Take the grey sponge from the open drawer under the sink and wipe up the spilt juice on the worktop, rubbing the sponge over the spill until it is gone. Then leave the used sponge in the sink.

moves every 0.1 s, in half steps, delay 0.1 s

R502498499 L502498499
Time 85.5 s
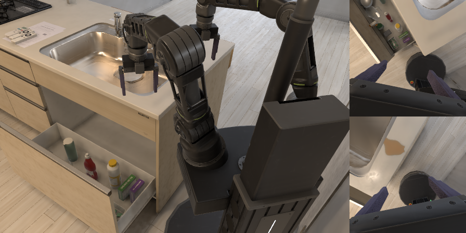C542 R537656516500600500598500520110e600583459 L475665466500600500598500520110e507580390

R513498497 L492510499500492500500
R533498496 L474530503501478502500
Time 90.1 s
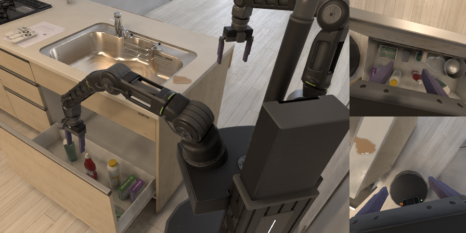C542 R572656514500600500598500520110e628578450 L393759477492599488417500556076e457640451

R504506499e497506500 L502504499e495508494
R502514499e497514500 L502512499e495516494
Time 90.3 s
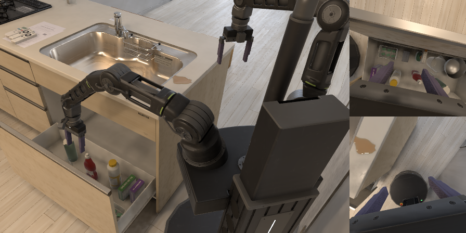C542 R573657514500600500598500520110e627578450 L393760477492599488417500556076e457641450

R500520497e498522501 L500518497e499522498
R503524497e500528500 L503524500e500528500
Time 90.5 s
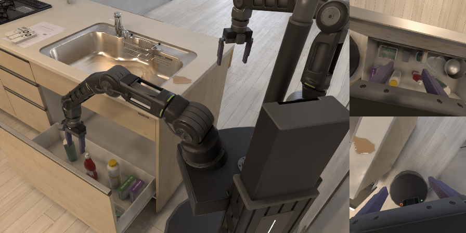C542 R572659514500600500598500520110e627581450 L393762477492599488417500556076e457643450

R504532499e500536500 L503530500e500534500
R502538499e498540501 L502536499e500540500
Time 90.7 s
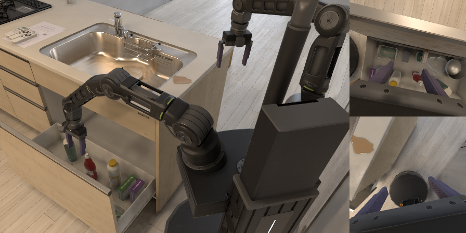C542 R573663514500600500598500520110e627585450 L393766477492599488417500556076e457647450

R502544499e498540501 L502542499e500546500
R502550499e498540501 L502548499e498550501
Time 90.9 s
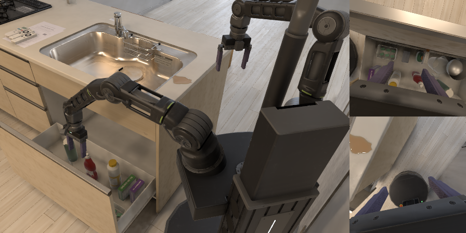C542 R572669514500600500598500520110e627589450 L393772477492599488417500556076e456652450

R504546499e498540501 L502546499e500548503
R503538497e500540500 L502538499e501542502
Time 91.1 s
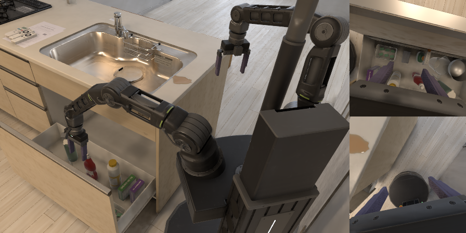C542 R573673514500600500598500520110e627593450 L393776477492599488417500556076e456657450

R502538499e500540500 L502536499e500540500
R502540499e498540501 L502538499e500542500
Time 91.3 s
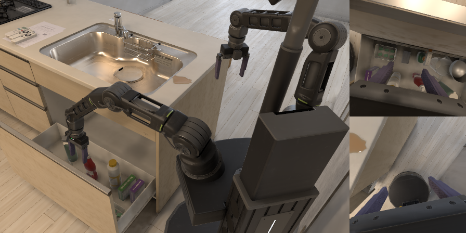C542 R573678514500600500598500520110e627598450 L393780477492599488417500556076e456662450

R502540499e497540500 L502540499e500544500
R502536499e499540498 L500536500e500540500
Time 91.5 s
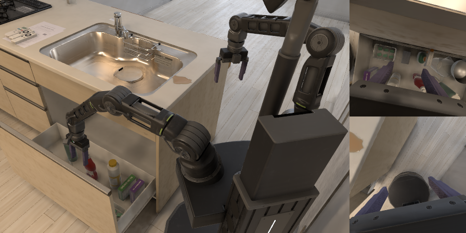C542 R572682514500600500598500520110e627602450 L393785477492599488417500556076e456666450

R502538499e500540500 L502536499e500540500
R503538497e500540500 L502534499e500538500
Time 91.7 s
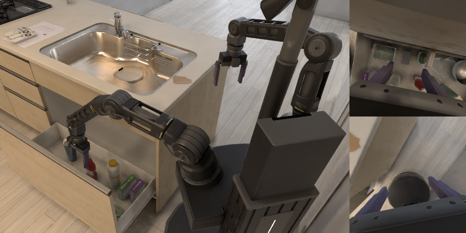C542 R572687514500600500598500520110e627607450 L393789477492599488417500556076e456671450

R504540499e500540500 L502538499e500542500
R502538499e500540500 L500538500e500542500
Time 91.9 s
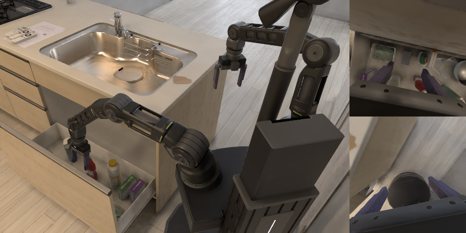C542 R573691514500600500598500520110e627611450 L393794477492599488417500556076e456675450

R502538499e498540501 L502536499e500540500
R502536499e500540500 L502534499e500538500
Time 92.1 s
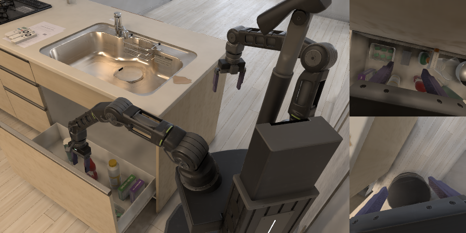C542 R572695514500600500598500520110e627616450 L393798477492599488417500556076e456680450

R502540499e498540501 L502538499e500542500
R502540499e498540501 L503540500e500544500
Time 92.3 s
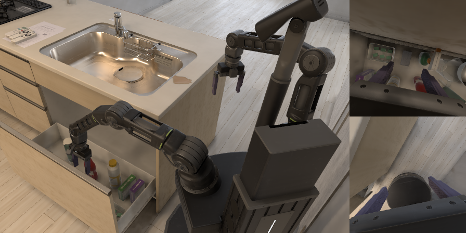C542 R572700514500600500598500520110e627620450 L393803477492599488417500556076e456684450

R502540499e500540500 L500538500e500542500
R503538497e500540500 L500534500e500540500
